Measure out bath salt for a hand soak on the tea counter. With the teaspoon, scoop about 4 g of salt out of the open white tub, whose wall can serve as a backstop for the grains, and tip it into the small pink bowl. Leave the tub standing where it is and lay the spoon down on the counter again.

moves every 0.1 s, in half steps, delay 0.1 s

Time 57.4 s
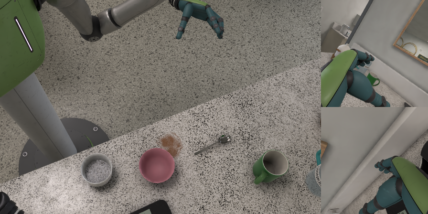C563 R470666251599516506498542409096t515488623i521606624m504606625r487607622l472604602e366712273 L534679398494515401407534511096t515512623i521394624m504394625r487393622l472396602e446729442

hold
Lm500502500
Li498500500m500519499r500511501l500502501
Li496500500m500544485r500542494l502524507
Li495500500m502555462r502563467l506554496
Lm502541456r503551448l507561468
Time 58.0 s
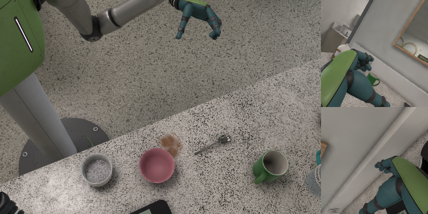C563 R470666251599516506498542409096t515488623i521606624m504606625r487607622l472604602e366712273 L534679398494515401407534511080t515512623i517394624m504439609r488437613l474423609e446729442

Li498500500m502517469r502523457l505538455
Ll501511465
Lm500501494l500500486
Li500501500m500500496r500499495l500499494
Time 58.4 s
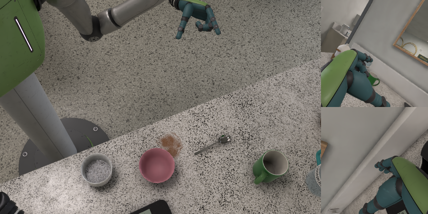C563 R470666251599516506498542409096t515488623i521606624m504606625r487607622l472604602e366712273 L534679398494515401407534511072t515512623i515395624m506456578r490460570l478462563e446729442

L500502496502500499500t500494501i500506501
L502506490505502498500t500489501i500511501
L504512481511504495500t500488501i500514498
L508518468516506493500t500489499i499514492
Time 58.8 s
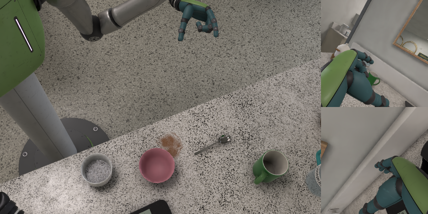C563 R470666251599516506498542409096t515488623i521606624m504606625r487607622l472604602e366712273 L535681396493520402407535514056t515502624i516407625m506456575r490459566l478461560e447729443

L512524458522508490500t500489493i500514484
L512528449526510489500t500488485i501511485
L512530444527512486500t500489484i501510491
L511530447527512486500t501491489i502510498
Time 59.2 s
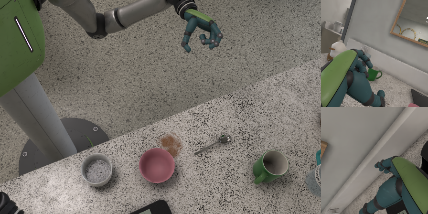C563 R470666251599516505498542409096t515488623i521606624m504606625r487607622l472604602e366712273 L537687385488538408412539527032t516487611i516424608m506456575r490459566l478461560e453727444

L512532444529510487500t501488495i500505500
L512530444529510487500t501490498i500505500
L510530445527510488500i501504500
L510532445527510486500t500501500
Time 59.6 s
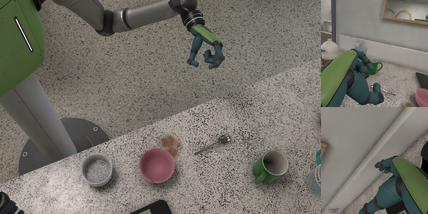C563 R470666251599516505498542409096t515488623i521606624m504606625r487607622l472604602e366712273 L540695373486558420419540543016t517475606i517431608m506456575r490459566l478461560e461724446

L512532444528510485500t500502500i500502500
L512532444529510487500t501499500
L512532442529510487500t501496500e542486481
L512532442527510486500t500499499i500502499m500500499l501500499
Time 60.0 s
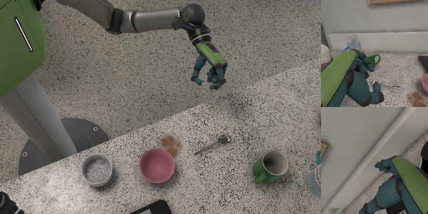C563 R470666251599516505498542409096t515488623i521606624m504606625r487607622l472604602e366712273 L542703361487575436427537558015t517474606i517433608m506456575r490459566l478461560e471721443

L510530443527512486500t500497499i501505498m500500498r500500498l501500498
L510532443529512487500t499499500i500502500m500500499r500500499l500500499
L510532443527510488500t500496499i500503499m500500499r500500499l500500499
L509532441527510486500t500500501i499498501m500500501r500500501l500500501
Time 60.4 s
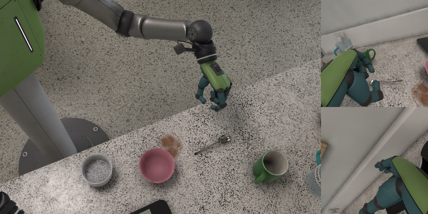C563 R470666251599516505498542409096t515488623i521606624m504606625r487607622l472604602e366712273 L545711349490588454437530572011t517472606i518436607m506456573r490460565l479461559e480717438

L510536443527510486500
L509540446529510487500
L507546447529512487500i500499500
L508550448528512485500
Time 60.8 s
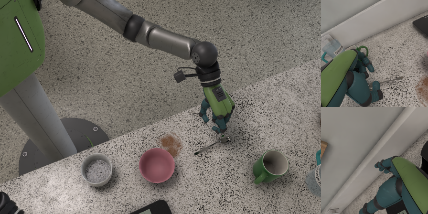C563 R470666251599516505498542409096t515488623i521606624m504606625r487607622l472604602e366712273 L547720338496597475446518582012t517472607i517434608m506456574r490460566l479461560e488713429

L506552456528510485500
L504548461525510487500
L504536470517508490500
L503524481513504494500
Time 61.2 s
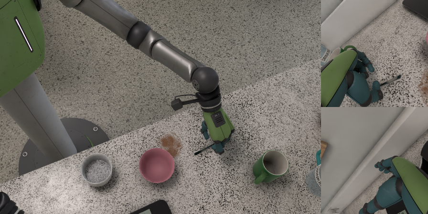C563 R470666251599516505498542409096t515488623i521606624m504606625r487607622l472604602e366712273 L549731330504600494454507588012t517472607i517434608m506456574r490460566l479461560e491711420

L500512491507502497500
hold
hold
L500502500
L499510503
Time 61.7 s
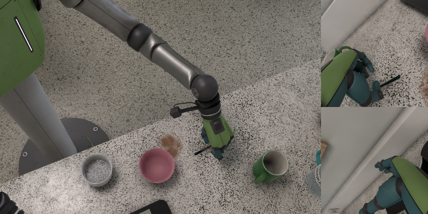C563 R470666251599516506498542409096t515488623i521606624m504606625r487607622l472604602e366712273 L549732329506600497455505589012t517472607i517434608m506456574r490460566l479461560e491711419

L495522504
L494532507
L494538505
L495532504
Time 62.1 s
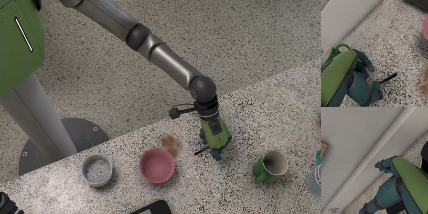C563 R470666251599516506498542409096t515488623i521606624m504606625r487607622l472604602e366712273 L548738330505600497455505589012t517472607i517434608m506456574r490460566l479461560e489713421

L498522501
L500510500
hold
hold
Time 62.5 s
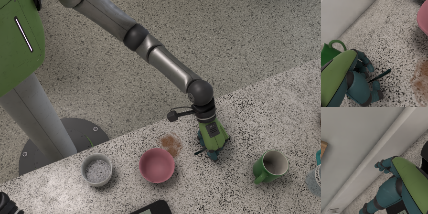C563 R470666251599516506498542409096t515488623i521606624m504606625r487607622l472604602e366712273 L547742330505600497455505589012t517472607i517434608m506456574r490460566l479461560e488714421

hold
L500502500
L500506500
L500508500
L500508500
L500508500
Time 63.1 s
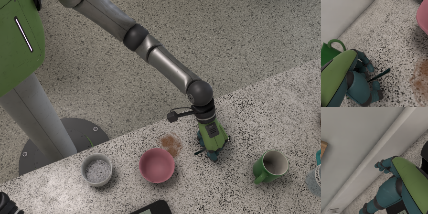C563 R470666251599516506498542409096t515488623i521606624m504606625r487607622l472604602e366712273 L547743330505600497455505589012t517472607i517434608m506456574r490460566l479461560e488714421

L500500500
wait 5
Lt500499500i500501500
Lt500495500i500505500
hold
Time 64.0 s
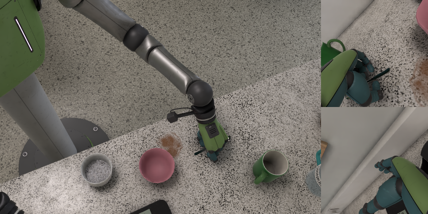C563 R470666251599516506498542409096t515488623i521606624m504606625r487607622l472604602e366712273 L547743330505600497455505589010t517471607i517435608m506456574r490460566l479461560e488714421

Li500505500
Li501505500
Lt500499500i500505500
Lt501498500i501505500
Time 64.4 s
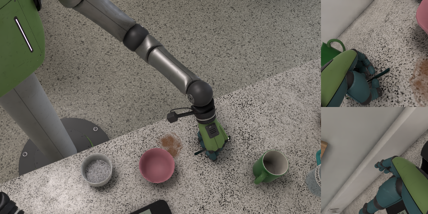C563 R470666251599516506498542409096t515488623i521606624m504606625r487607622l472604602e366712273 L547743330505600497455505589003t517467607i518442608m506456574r490460566l479461560e488714421

Lt500497500i500505500
Lt500496500i501505500
Li501505500
Lt500500499i500502499
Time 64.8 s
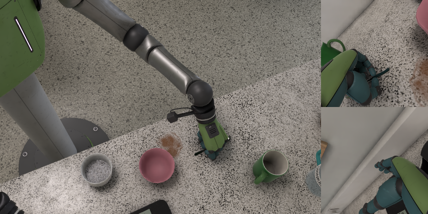C563 R470666251599516506498542409096t515488623i521606624m504606625r487607622l472604602e366712273 L547743330505600497455505589000t517464607i519446609m506456574r490460566l479461560e488714421

Lt500499498i500503497m500500498r500500498l500500498
Lm500500497r500500497l501500497
Lt501496498i501504498m500500497
Lm500500497r500500497l501499497
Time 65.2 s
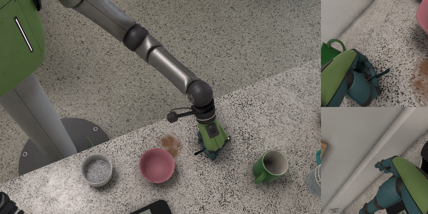C563 R470666251599516506498542409096t515488623i521606624m504606625r487607622l472604602e366712273 L547743330505600497455505589000t517465606i519447607m506456571r490460563l479461557e488714421

Lm500500497r500500497
Li500502499m500500497l500500498
Lm500500497r500499498l500499498
hold
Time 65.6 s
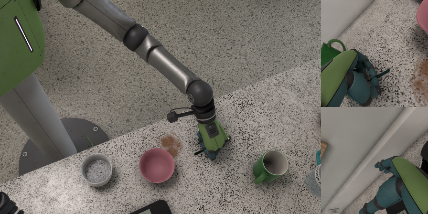C563 R470666251599516506498542409096t515488623i521606624m504606625r487607622l472604602e366712273 L547743330505600497455505589000t518464606i519448607m506456568r490460561l479460554e488714421

hold
L499502503500502500500
L499500507500504500500
L496500515500510500500
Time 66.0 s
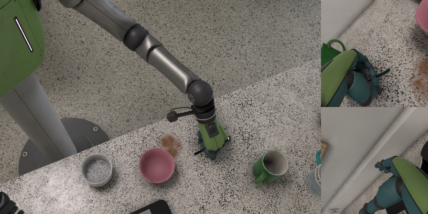C563 R470666251599516506498542409096t515488623i521606624m504606625r487607622l472604602e366712273 L547743331505600497456505590000t518464606i519447607m506456567r490459560l479459554e488714422

L489498525500518500500
L484498533500524500500
L481498541498530501500
L478500545498534501500
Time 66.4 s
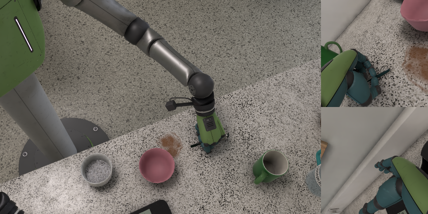C563 R470666251599516506498542409096t515488623i521606624m504606625r487607622l472604602e366712273 L544742338505600496473506596000t518464606i519447608m506456567r490459560l479459554e488712430

L476502546500534500500
L476500544500534500500
L475500542500534500500
L473502538500534500500
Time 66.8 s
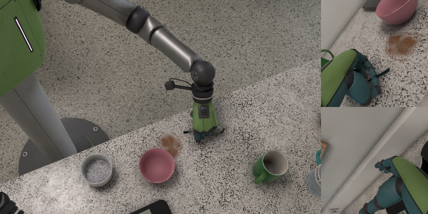C563 R470666251599516506498542409096t515488623i521606624m504606625r487607622l472604602e366712273 L538742348504600494498506600000t518464606i519447608m506456567r490459560l479459554e488710440

L472502535500536500500
L472502535501536502500
L471502533501534502500
L470502531502534499500
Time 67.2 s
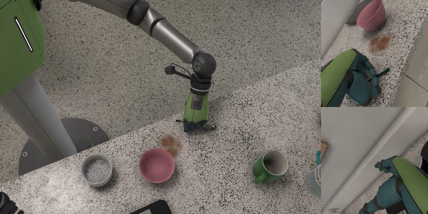C563 R470666251599516506498542409096t515488623i521606624m504606625r487607622l472604602e366712273 L532742355502600493525506597000t518464606i519447607m506456567r490459560l479459554e489707446

L469502529502534499500
L471502524501532502500
L472502521501528502500
L479502516500522500500
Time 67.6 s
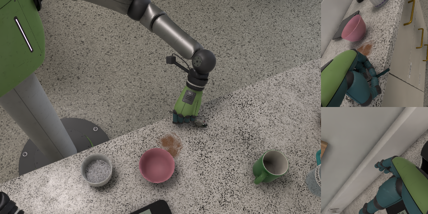C563 R470666251599516506498542409096t515488623i521606624m504606625r487607622l472604602e366712273 L525743361501600493547506588000t518464606i519447608m506456567r490459560l479459554e489705449

L487502510500514500500r500499499
L493500503t500499500i500501500
L498500501t500501500i500499500r500501500
Lr500501501
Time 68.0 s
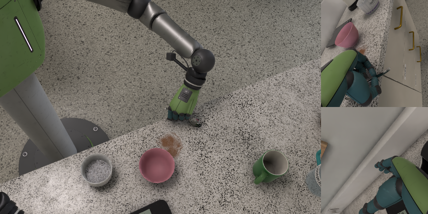C563 R470666251599516506498542409096t515488623i521606624m504606625r487607622l472604602e366712273 L523743362500600493553506585000t518464606i519447608m506456567r490458559l479459553e489705450

Lt500502500i500498500
Lt500503500i500497500
Lt500505500i499496500
Lt500507501i499490500m500500502r500500502l500501502
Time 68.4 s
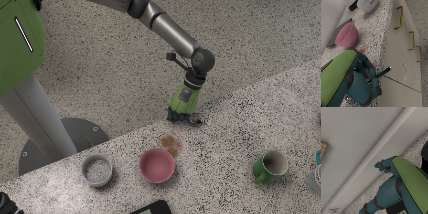C563 R470666251599516506498542409096t515488623i521606624m504606625r487607622l472604602e366712273 L523743362500600493553506585002t518467605i519444608m506456566r490459560l479459554e489705450

L500500500500502500500t500504501r500500504
Li499494500m500500502r500500504
Lm500500506r500501503l500500502
L500496500r500500502
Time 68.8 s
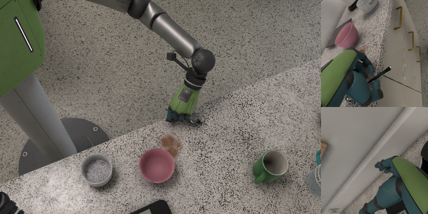C563 R470666251599516506498542409096t515488623i521606624m504606625r487607622l472604602e366712273 L523743362500600493553506584010t518471606i517435608m506456570r490460564l478460556e489705450

L500490500r500500502l500500502
L500480500l500500502
L500470500
L500464500
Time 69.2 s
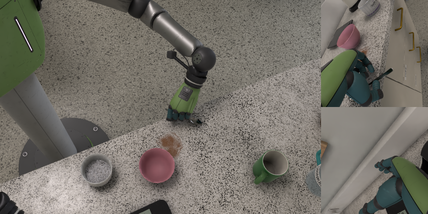C563 R470666251599516506498542409096t515488623i521606624m504606625r487607622l472604602e366712273 L523739362500600493553506584010t518471606i517435608m506456574r490460566l478460558e490704450

L500462500l501501501
L500468500
L500480500
L500490500
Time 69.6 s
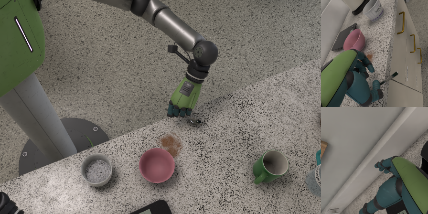C563 R470666251599516506498542409096t515488623i521606624m504606625r487607622l472604602e366712273 L523732362500600493553506584010t518471606i517435608m506456574r490460566l479461559e492702450

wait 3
Lt500501502i500498503m500500502
Lt500509511i499489512m499501514
Lt501524517i501474517m498485536
Lt500534514i505466512m499453547
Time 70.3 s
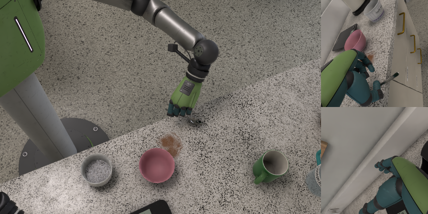C563 R470666251599516506498542409096t515488623i521606624m504606625r487607622l472604602e366712273 L523732362500600493553506584019t518476614i517427617m506458583r490460566l479461559e492702450

Lt498529506i506476504m501440534
Lt498517500i505490500m502458514
Lt497508499i503495499m501477501
hold
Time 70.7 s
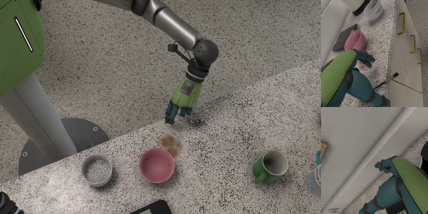C563 R470666251599516506498542409096t515488623i521606624m504606625r487607622l472604602e366712273 L523732362500600493553506584095t517509624i523397625m506400626r490460566l479461559e492702450

hold
L500498500500492500500t500495501i500505501m500504500
L499498503500484500500t500490502i500511501m500511500
L498500505500472500500t500485501i500512500m500512500
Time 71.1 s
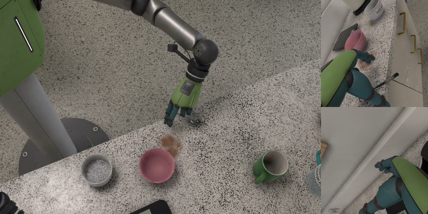C563 R470666251599516506498542409096t515488623i521606624m504606625r487607622l472604602e366712273 L523731362501600493550506587096t515510623i524398625m506397625r490460566l479461559e491702451

L496500506500460500500i500511500m500512500
L495498509500450500500t500493500i500511500m500512500e468508536
L495496509500444500500i500513500m500512500e463510536
L495498509500440500500t500499498i500511500m500512500e462512532
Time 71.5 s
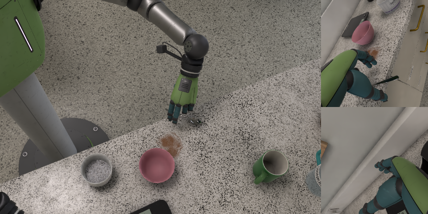C563 R470666251599516506498542409096t515488623i521606624m504606625r487607622l472604602e366712273 L523731364503600494520505598067t515495626i524414626m506413625r490460566l479461559e484703459

L495498509500440500500t500493499i500512500m500512500
L494498507500440500500t500489500i500511500m500512500
L494498507500440500500t500488500i500505500m500505500
L495498509497440499500t500488500i500504500m500505500e458534495
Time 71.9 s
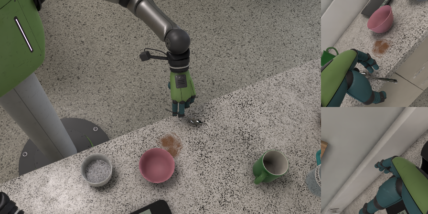C563 R470666251599516506498542409096t515488623i521606624m504606625r487607622l472604602e366712273 L522731365505600496474505597044t515488624i524429626m506428626r490460566l479461559e477707463

L495498509499440498500t500489500e457542482
L495498509500438500500t500498499i500504499m500504499r500500499
L497498508501438502500t499500500i500501500m501501500r499500500
L497498508501440502500t500501500
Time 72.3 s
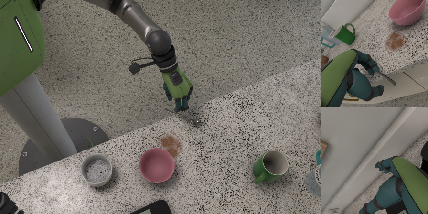C563 R470666251599516506498542409096t515488623i521606624m504606625r487607622l472604602e366712273 L521730367507600498434506575031t515478624i524432625m506432625r490460566l479461559e468716457

L497498508501440502500t500494500i500501500m500502500r500500499l500500499
L498500510499444507500t500498500i500499500m500499500r501500500l500500501
L500502509496446515500t500498500i500501500m500501500l500500501
L504502509494448525500i500499500m500499500r500500501l500500501
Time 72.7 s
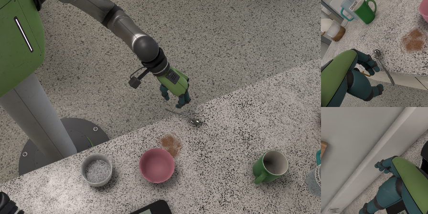C563 R470666251599516505498542409096t515488623i521606624m504606625r487607622l472604602e366712273 L520730369503600499408503539029t515476624i524432625m506432625r490460566l479461559e463723446

L504504509490452531500
L505504511487454534500m500499500
L505504511485454535500
L505506511485454535500
